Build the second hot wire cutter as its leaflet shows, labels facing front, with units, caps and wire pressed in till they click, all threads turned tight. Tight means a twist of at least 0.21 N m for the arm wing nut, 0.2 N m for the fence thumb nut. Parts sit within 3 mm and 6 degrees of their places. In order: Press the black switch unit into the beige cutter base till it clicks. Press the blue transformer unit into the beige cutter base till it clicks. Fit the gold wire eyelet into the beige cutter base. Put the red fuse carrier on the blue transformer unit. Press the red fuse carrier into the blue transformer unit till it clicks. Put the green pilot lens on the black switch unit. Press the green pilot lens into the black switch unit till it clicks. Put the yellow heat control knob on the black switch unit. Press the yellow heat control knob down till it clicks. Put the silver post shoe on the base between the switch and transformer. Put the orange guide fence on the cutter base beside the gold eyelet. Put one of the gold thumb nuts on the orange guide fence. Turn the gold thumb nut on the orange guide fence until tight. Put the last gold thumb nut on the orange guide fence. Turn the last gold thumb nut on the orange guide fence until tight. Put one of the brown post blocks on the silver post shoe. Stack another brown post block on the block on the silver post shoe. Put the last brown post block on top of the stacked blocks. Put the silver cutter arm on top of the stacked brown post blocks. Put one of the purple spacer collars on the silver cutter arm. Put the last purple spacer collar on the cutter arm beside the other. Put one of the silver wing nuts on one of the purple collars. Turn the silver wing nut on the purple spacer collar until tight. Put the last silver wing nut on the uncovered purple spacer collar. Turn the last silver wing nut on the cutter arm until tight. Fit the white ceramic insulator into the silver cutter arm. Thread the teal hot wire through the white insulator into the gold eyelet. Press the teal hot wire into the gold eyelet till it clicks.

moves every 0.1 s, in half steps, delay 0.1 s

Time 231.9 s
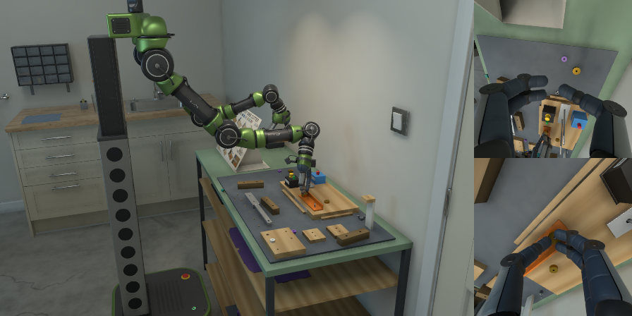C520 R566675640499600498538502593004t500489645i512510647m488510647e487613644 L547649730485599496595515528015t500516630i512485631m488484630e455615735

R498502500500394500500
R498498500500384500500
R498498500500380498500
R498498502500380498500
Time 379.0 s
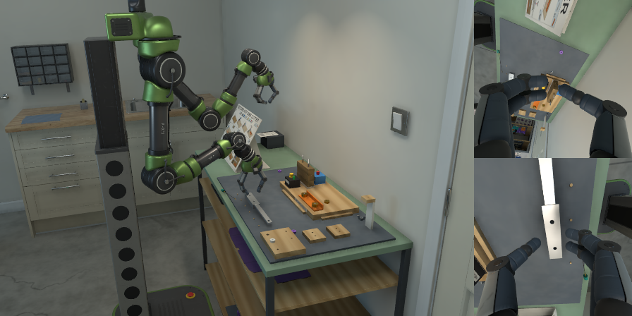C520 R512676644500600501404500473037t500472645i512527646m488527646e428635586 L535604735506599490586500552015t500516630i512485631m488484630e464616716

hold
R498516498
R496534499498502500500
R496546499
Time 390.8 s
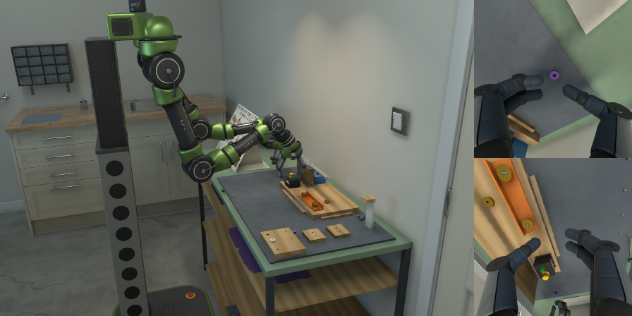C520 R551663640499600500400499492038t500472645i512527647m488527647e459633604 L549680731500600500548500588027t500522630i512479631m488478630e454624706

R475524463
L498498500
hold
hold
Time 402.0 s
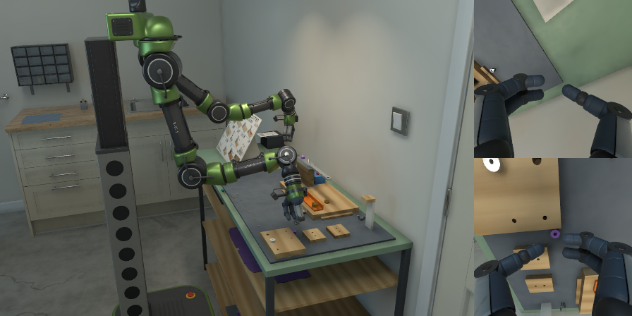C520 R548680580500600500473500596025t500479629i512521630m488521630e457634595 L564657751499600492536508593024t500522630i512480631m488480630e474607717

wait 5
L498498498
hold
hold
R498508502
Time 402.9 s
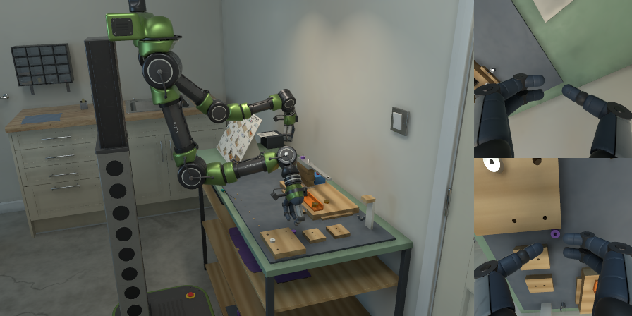C520 R548680580500600500472500596027t500478629i512522631m488521630e457634595 L564657751499600492536507593024t500522630i512480631m488480630e474607717

R499520504
R497534505
R497542505
R497542505
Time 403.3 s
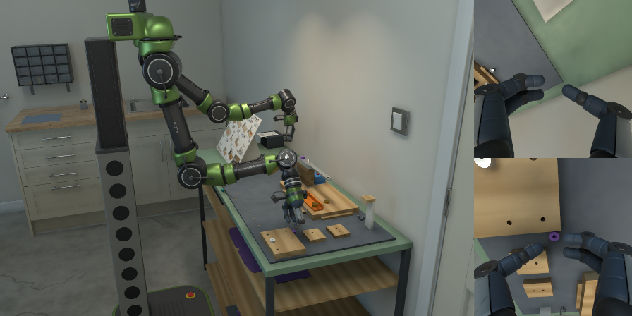C520 R548684580500600500472500596027t500478629i512522631m488521630e457634595 L564657751499600492536507593024t500522630i512480631m488480630e474607717

R498536502500500498500
R498528500
R498520500
R498512500
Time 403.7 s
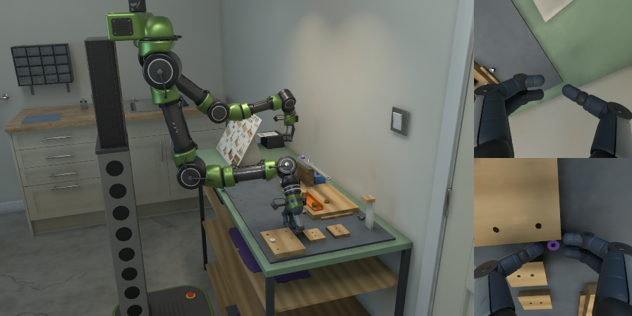C520 R548691581500600500472500596027t500478629i512522631m488521630e456634595 L564657751499600492536507593024t500522630i512480631m488480630e474607717

hold
hold
hold
Rt500503501i500496500m500496501
Rt500504500i500495500
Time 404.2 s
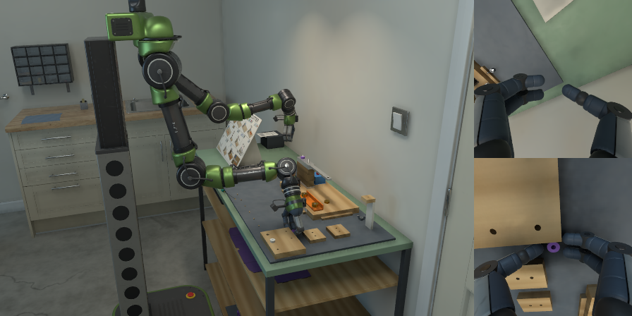C520 R548691580500600500473500596027t500478629i512521631m488521630e456634595 L564657751499600492536507593024t500522630i512480631m488480630e474607717

Ri500495500m500495500
Rt500505500i500498500m500495500
Ri500501500m500495500
Rt500504501i500501500m500495500
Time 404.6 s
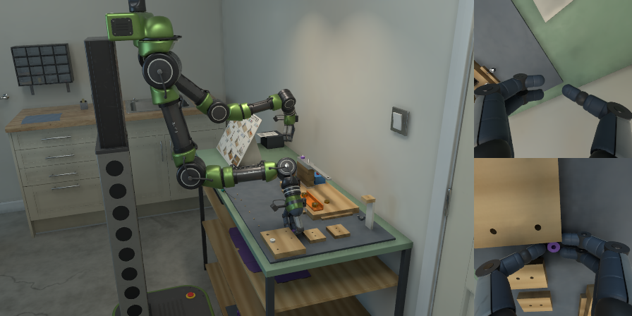C520 R548691580501600500473500596018t500482629i512518631m488516631e456634595 L564657751499600492536507593024t500522630i512480631m488480630e474607717

Rt500504501m500495500
Rt500504501m500495500
Rt500505500m500495500
Rt500505500m500494500 L498498500
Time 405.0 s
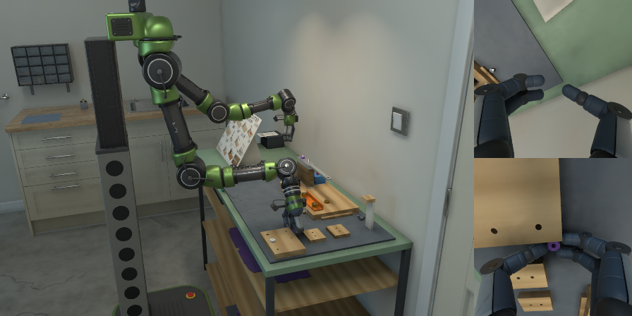C520 R548691580501600500473500596013t500485630i512519631m488511631e456634595 L564657751499600492536507593024t500522630i512480631m488480630e474607717

Rt500501499i500499499m500499499
Rt500502498i500497499m500498498
hold
Rt500503499i500497499m500497498
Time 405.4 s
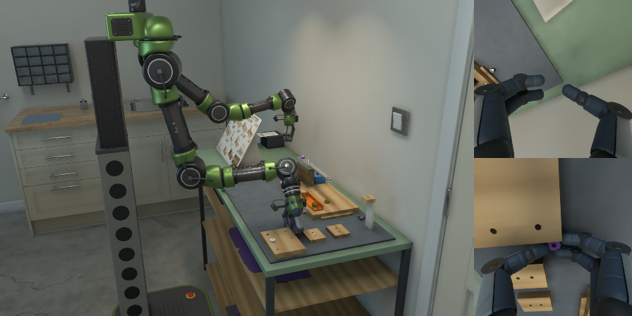C520 R548692580500600500473500596011t500486629i512518630m488509631e456635595 L564657751499600492536507593024t500522630i512480631m488480630e474607717

hold
hold
R498496500
R498488502
R501470510500498500500t500501500m500498499
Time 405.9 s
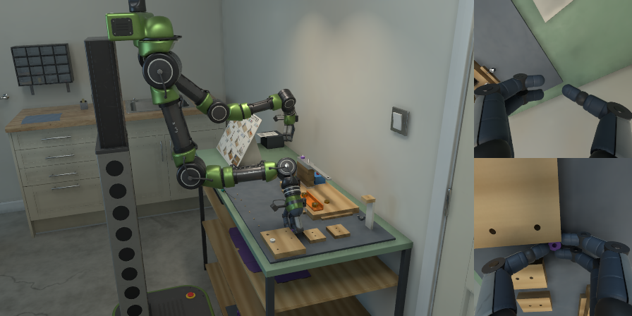C520 R548691581500600500473500596009t500487629i512517630m488509630e456635595 L564657751499600492536507593024t500522630i512480631m488480630e474607717

R506450525500494500500t500501500
R517442560500486500500i500499500
R525442591500476500500t500501500
R533444615500472500500t500504501i500496501m500497501
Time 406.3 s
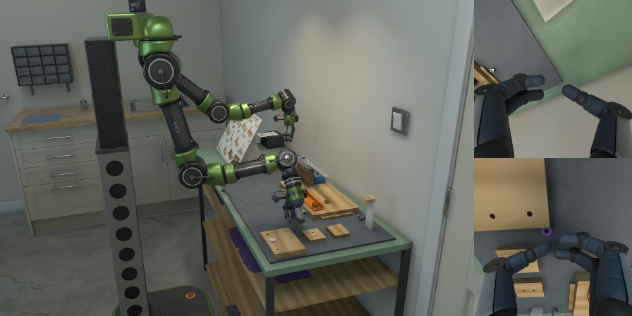C520 R550684587500600500468500595006t500488629i512516630m488507630e457634596 L564657751499600492536507593024t500522630i512480631m488480630e474607717

R533444620500470500500
R536444622500470500500t500504501i500496501
R535444620500470500500t500504500i500495500
R533446615502472500500i500495500
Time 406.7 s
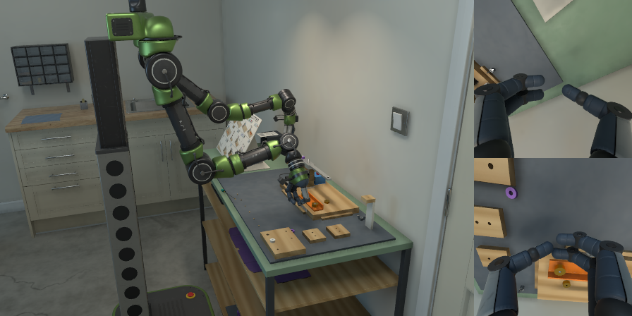C520 R556674608500600499451501587000t500492630i512512631m488505631e464633600 L564657751499600492536507593024t500522630i512480631m488480630e474607717

R519464578502480502500i500495500
R508480539i500495500
Ri500500499
R498498500t500503498i500499499m500497499
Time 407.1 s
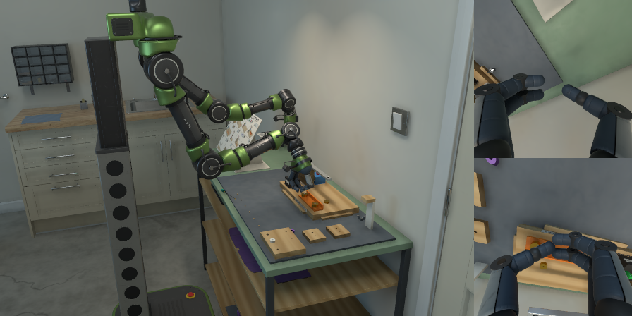C520 R560669621500600500442500581000t500494630i512507631m488505631e470630606 L564657752499600492536507593024t500522630i512480631m488480630e474607717

hold
R498498498
R494502485500504500500t500499500i500502500m500501500
R487508464500508500500t500490500i500508500m500510500
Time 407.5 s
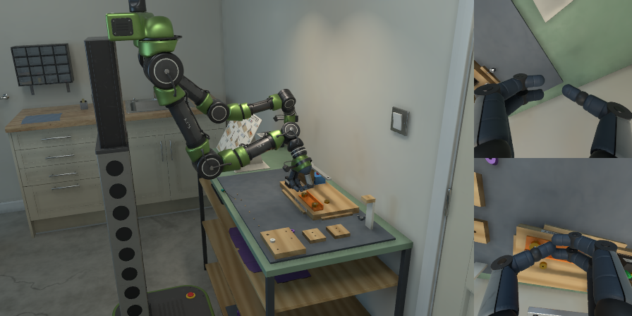C520 R560668620500600500442500581000t500495629i512507630m488504631e470630606 L564657751499600492536507593024t500522630i512480631m488480630e474607717

R478520432500516500500t500484501i500513501m500513500
R471528407500522500500t500484501i500513501m500516500
R466532392500526500500
R464532386500528498500t500495500
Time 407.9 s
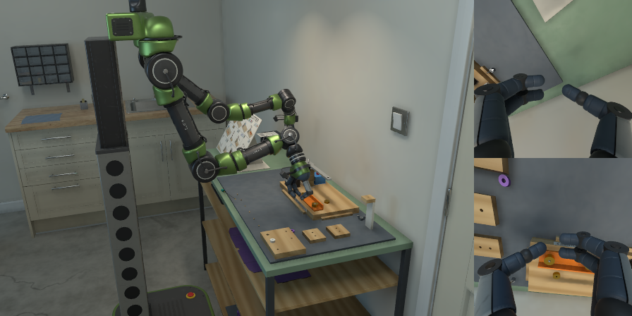C520 R556672609499600500450500587021t500480630i512519631m488517631e466632602 L564657751499600492536507593024t500522630i512480631m488480630e474607717

R464534386500528498500
R465534386498528500500
R470528401498524500500
R475522421498520500500
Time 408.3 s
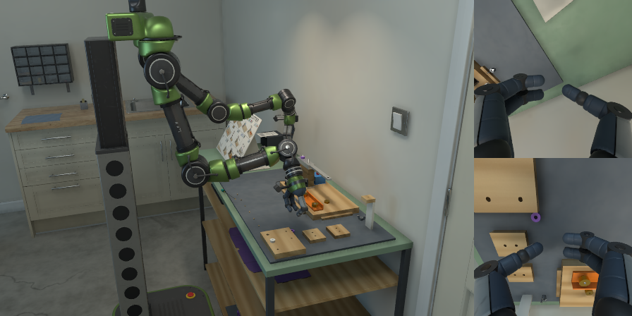C520 R551678589500600501466499594027t500477630i512522631m488521631e459634597 L564657751499600492536507593024t500522630i512480631m488480630e474607717

R483514452
R491506477500506500500
hold
hold
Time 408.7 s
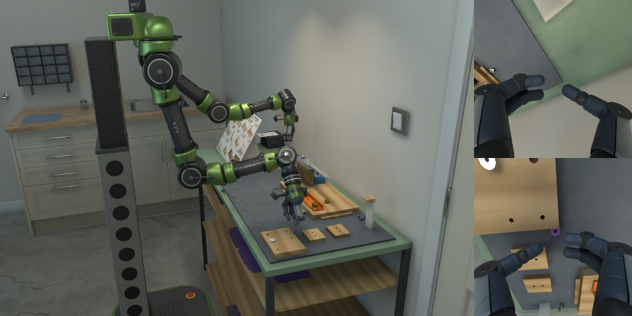C520 R548681580500600501472499596027t500477630i512522631m488521631e457634595 L564657751499600492536507593024t500522630i512480631m488480630e474607717

hold
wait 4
R496508503
R493518505
R491532505
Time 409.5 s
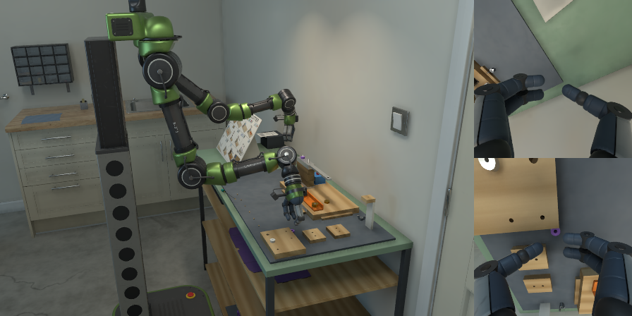C520 R548681581500600500472500596027t500477630i512522631m488521631e457634595 L564657751499600492536507593024t500522630i512480631m488480630e474607717

R491540505
R492542503
R494536501
R496528501
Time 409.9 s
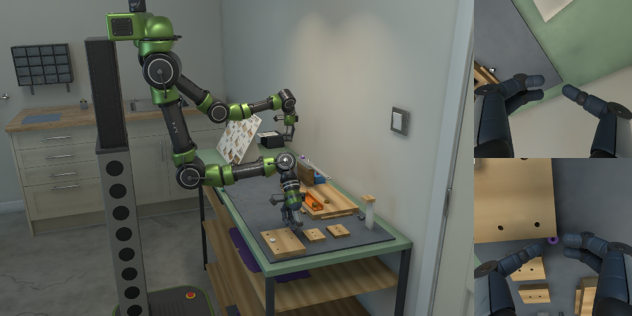C520 R547687582500600500472500596027t500477630i512522631m488521631e455635595 L564657751499600492536507593024t500522630i512480631m488480630e474607717

R498520500
hold
hold
R498502500
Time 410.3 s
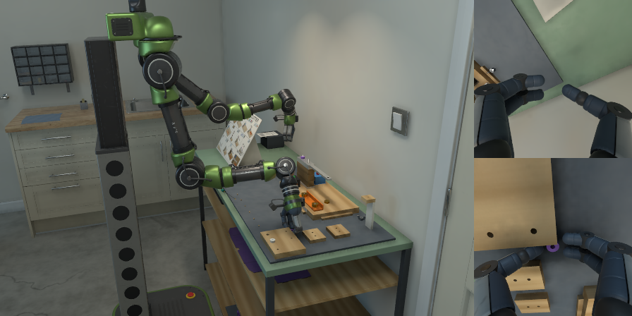C520 R547691582500600500472500596027t500478629i512522631m488521631e455635595 L564657751499600492536507593024t500522630i512480631m488480630e474607717

hold
R498502500500500500500t500505501i500494500m500495500
hold
R498502500m500495500
R498502502500500500500t500505500i500494500m500495500
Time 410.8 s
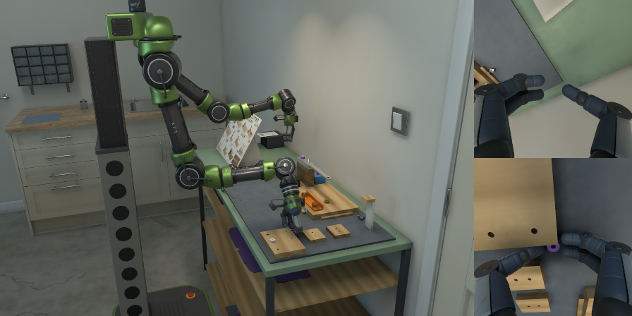C520 R547691581500600500472500596022t500480630i512518631m488519631e455635595 L564657751499600492536507593024t500522630i512480631m488480630e474607717

Rt500506500i500494500m500495500
R496504503m500495500
Rt500505500i500500499m500495500
Rt500505500m500495500
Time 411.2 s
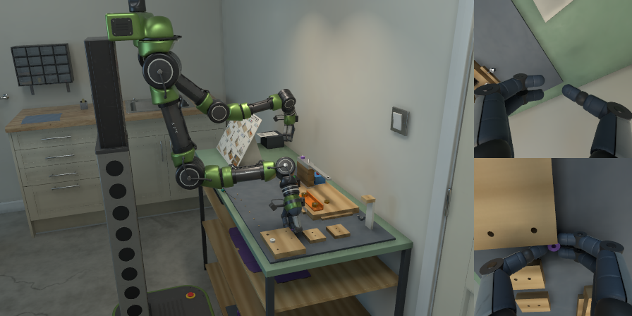C520 R547691582500600500473501596011t500485630i512513632m488513631e455635595 L564657751499600492536507593024t500522630i512480631m488480630e474607717

Rt500503500m500498500
Rt500501499i500496499m500499499
Rt500502498i500495499m500498498
Rm500497498
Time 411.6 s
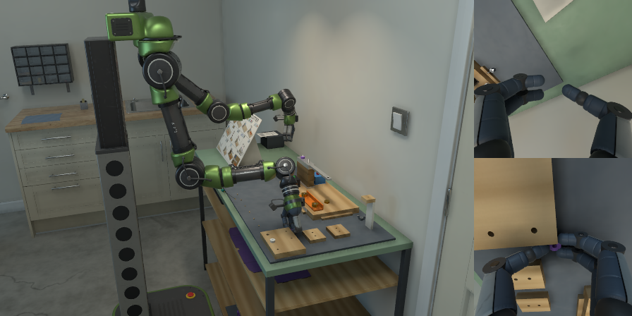C520 R547691581501600500472501596009t500487630i512514631m488512631e455635595 L564657751499600492536507593024t500522630i512480631m488480630e474607717

hold
Rm500498499
hold
hold
R498496498
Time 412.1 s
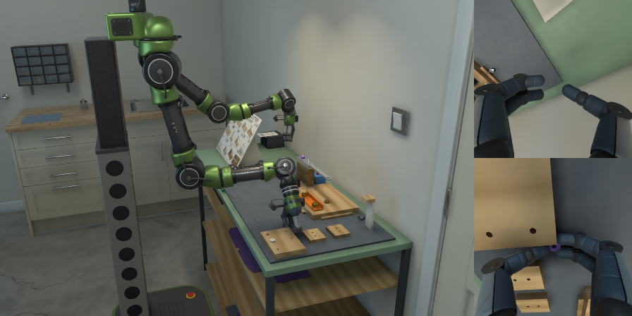C520 R547692582500600500472500596008t500487629i512513631m488511631e455635595 L564657751499600492536507593024t500522630i512480631m488480630e474607717

R498488500
R501470510500498500500
R506452525500494500500
R517442560500484500500
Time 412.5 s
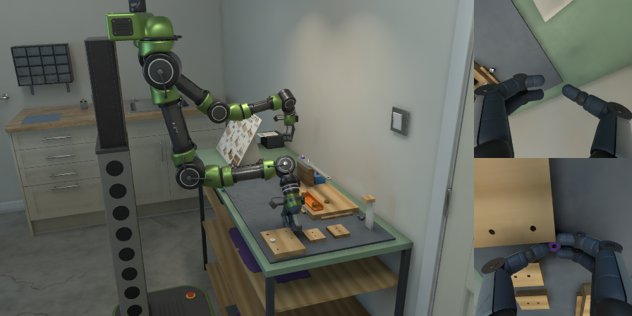C520 R547689582500600500472500596008t500487629i512512631m488511631e455635595 L564657751499600492536507593024t500522630i512480631m488480630e474607717

R527440591500476500500
R534442612500472500500
R535444620500470500500
R536446622500470500500
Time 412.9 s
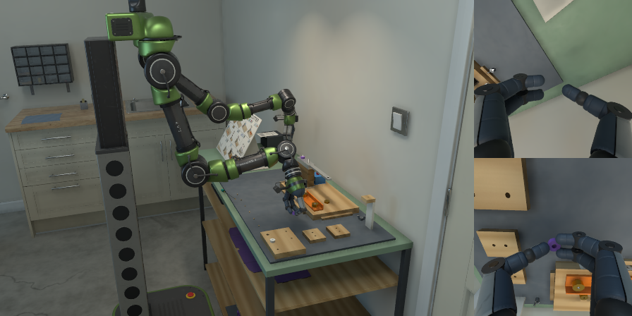C520 R552679598500600499459501591008t500487629i512512631m488511631e459634598 L564657751499600492536507593024t500522630i512480631m488480630e474607717

R535446620502470500500t500501500
R535444620502470500500i500498499
R535444620502470500500
R537444620500470500500
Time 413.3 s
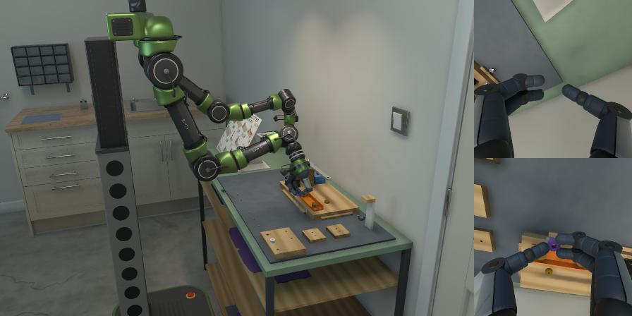C520 R559669619501600499443501582008t500486629i512512631m488511631e467631604 L564657751499600492536507593024t500522630i512480631m488480630e474607717

R537444620500470502500
R537444620502470500500
R535444618502470500500
R535444618502470500500
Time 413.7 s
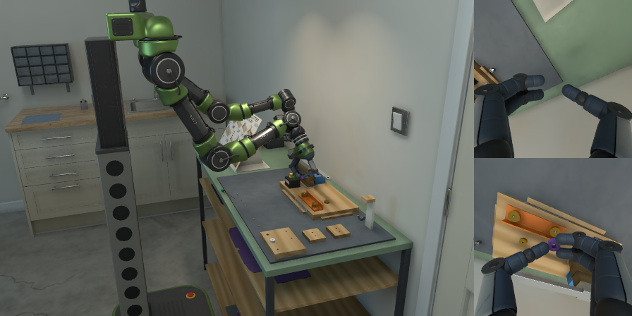C520 R565660640500600499429501571008t500486629i512512631m488511631e477626613 L564657751499600492536507593024t500522630i512480631m488480630e474607717

R535444618500470500500
R535444620502470500500
R535448614502472500500
R527462593502478500500
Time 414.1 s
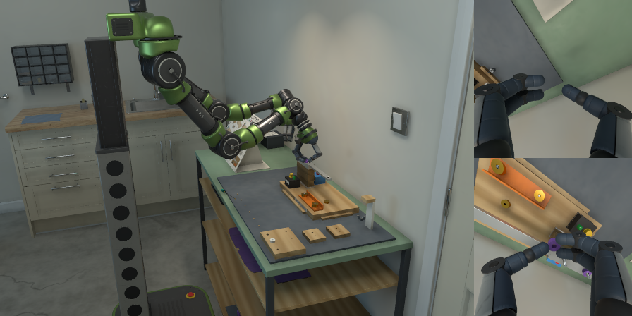C520 R572651661500600499418500557008t500486629i512512631m488511631e486618624 L564657752499600492536507593024t500522630i512480631m488480630e474607717

R519478564500484500500
R509492533
R502496512502496498500
hold
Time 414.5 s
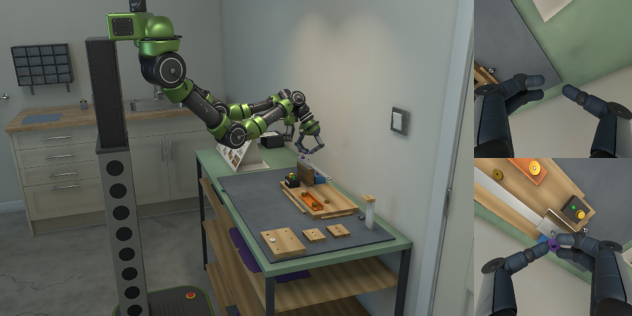C520 R575647672499600499413500549008t500486629i512512631m488511631e491611632 L564657752499600492536507593024t500522630i512480631m488480630e474607717

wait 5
R497498496
hold
hold
hold
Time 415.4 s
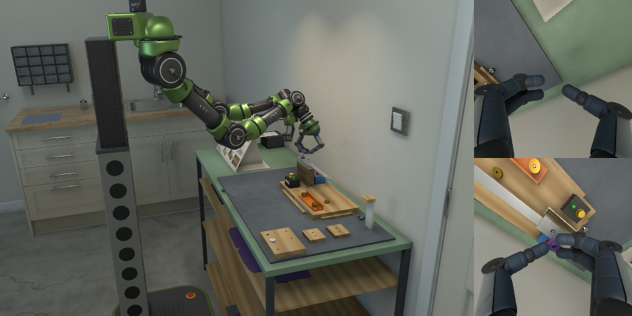C520 R575647672500600500413500549008t500486629i512512631m488511631e491611632 L564657752499600492536507593024t500522630i512480631m488480630e474607717

R500508498503500504500
R500518498503500506500
R501526496505500507500
R499524496505500505500
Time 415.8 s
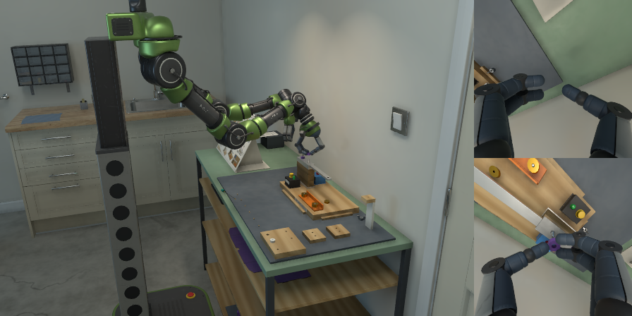C520 R576649672498600501413498549008t500486629i512512631m488511631e491611631 L564657752499600492536507593024t500522630i512480631m488480630e474607717

R499516496505500503500
R497508496
R498506498
R498508498
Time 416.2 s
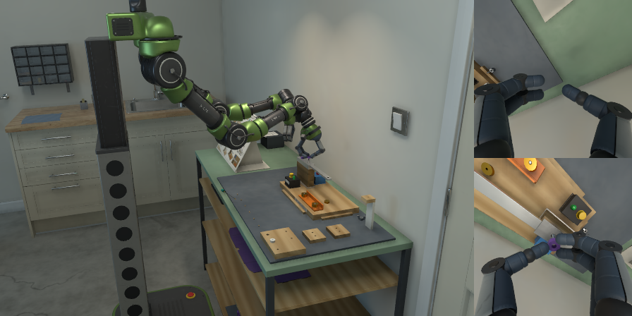C520 R576652672496600503413495549008t500486629i512512631m488511631e492611631 L564657752499600492536507593024t500522630i512480631m488480630e474607717

R498512498
R498512498
R498508498
hold
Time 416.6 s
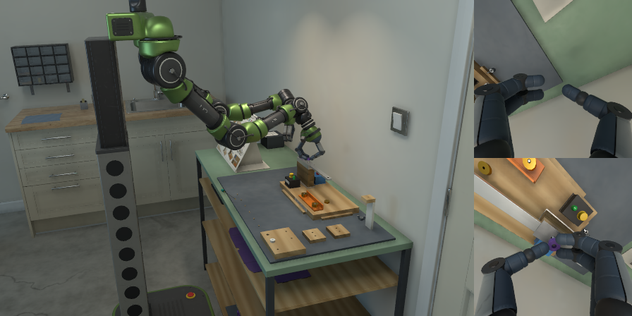C520 R576654672496600503413495549008t500486629i512512631m488511631e491611630 L564657752499600492536507593024t500522630i512480631m488480630e474607717

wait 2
R500504498
R500510498
R498514498
R498512498
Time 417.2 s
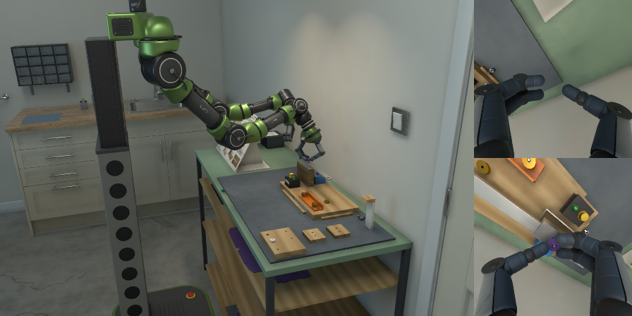C520 R576655672496600503413495549008t500486629i512512631m488511631e491611630 L564657752499600492536507593024t500522630i512480631m488480630e474607717

R498508498
hold
hold
hold
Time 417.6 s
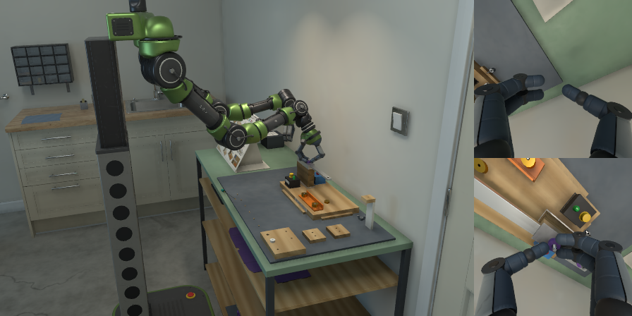C520 R576657672496600503413495549008t500486629i512512631m488511631e491611630 L564657752499600492536507593024t500522630i512480631m488480630e474607717

Rt500501500i500499500m500499499 L498466498m500499500
Rt500501500i500499500m500499500 L498434498
R498500498t500498500i500502500m500502500 L500408498
R498498498t500497500i500503500m500503500 L498402498
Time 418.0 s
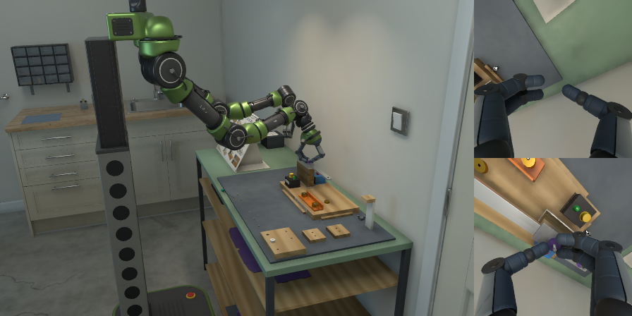C520 R576657672496600503413495549009t500486629i512512631m488511631e491611630 L564651752500600492536507593024t500522630i512480631m488480630e474607717

R498486498t500495500i500505500m500505500 L498402498
R499470496t500492501i500507500m500508500 L498408498
R503442490t500495500i500506499 L498436498
R505428475t500497500m500504500 L498466498
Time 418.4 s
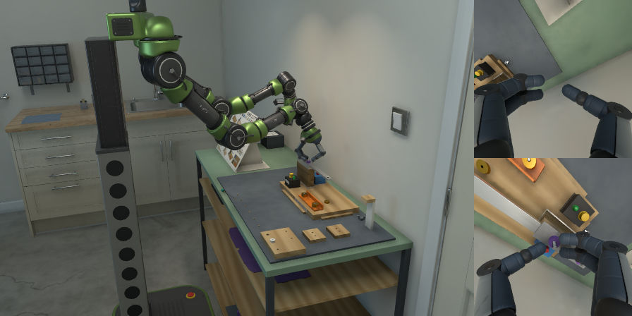C520 R576655672496600503413495549020t500480630i512518631m488517631e491611630 L564634752500600492536507593025t500522630i512480631m488479630e477604718

R514450439
R523488408
R526514399 L498498498
R522518416i500499500
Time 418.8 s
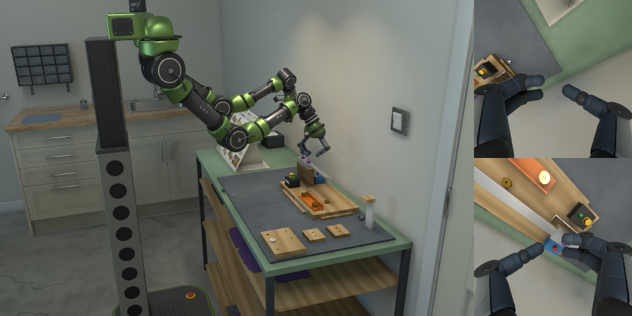C520 R579648661496600503413495549024t500479629i512521630m488520631e493612627 L564632752499600492536507593025t500522630i512480631m488479630e478602718

R511512448
hold
hold
hold
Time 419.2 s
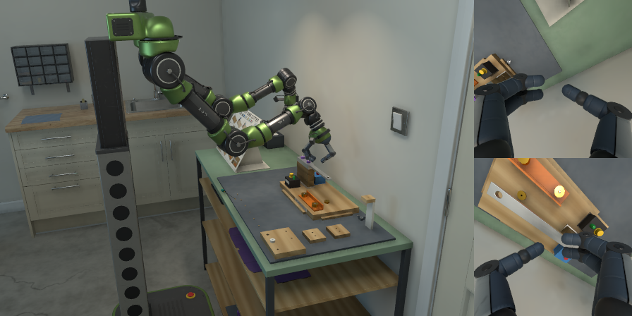C520 R581650652496600503413495549024t500479629i512520630m488520631e493614621 L564632751499600492536507593025t500522630i512480631m488479630e478602718

hold
hold
B500496500
B500488500
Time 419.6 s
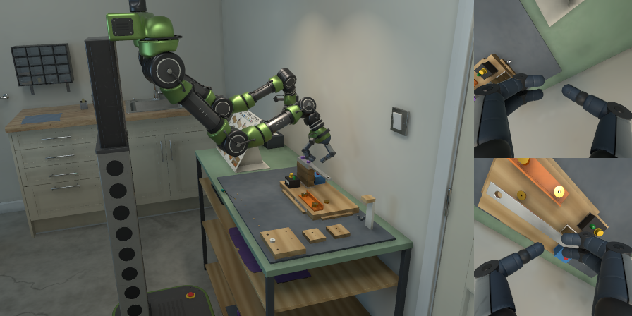C520 R581650653496600503413495549024t500479629i512520630m488520631e493614621 L564632752499600492536507593025t500522630i512480631m488479630e478602718

B500479500
B500470500
B500462500
B500455500
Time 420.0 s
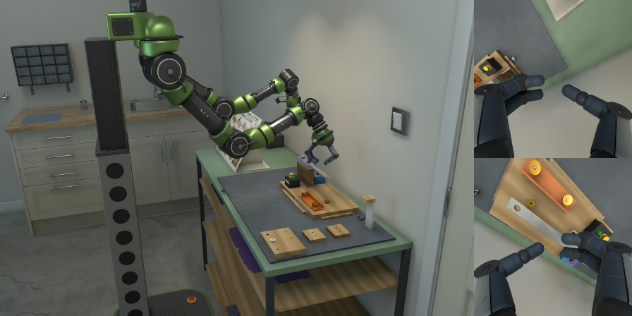C520 R584650644496600503413495549024t500479629i512520630m488520631e495614614 L567632743499600492536508593025t500522630i512480631m488479630e480602711

B500449500
B500443500
B501438500
B501435500
